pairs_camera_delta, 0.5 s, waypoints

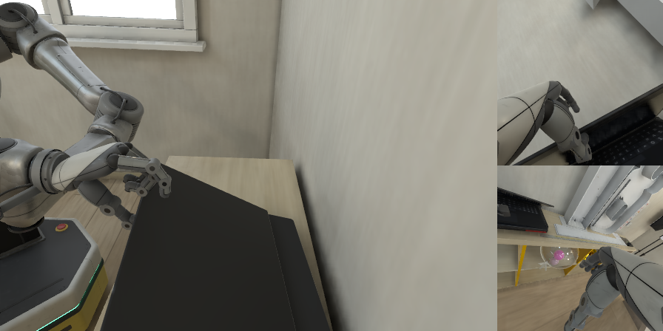R -551 104 271, -4 85 52, 71 39 -59, 104, tips 9 -10 133, 25 112 135, 7 113 135, -11 113 131. L -131 60 455, 77 60 22, -64 68 36, 28, tips 14 -19 122, 17 -79 123, 7 -47 80, -11 -44 71. Camera 479, 4 -85 -52

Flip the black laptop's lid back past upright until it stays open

R: position x=+0 y=+0 z=+0 rotation rx=-0.1 ry=+0.0 rz=+0.0 | L: position x=+83 y=-76 z=-36 rotation rx=-1.1 ry=+5.6 rz=-6.0 grip=-19 thumb thumb_x=+2 thumb_y=-10 thumb_z=-1 index index_x=+0 index_y=+0 index_z=+1 middle middle_x=+0 middle_y=-1 middle_z=+0 ring ring_x=+0 ring_y=+0 ring_z=+0
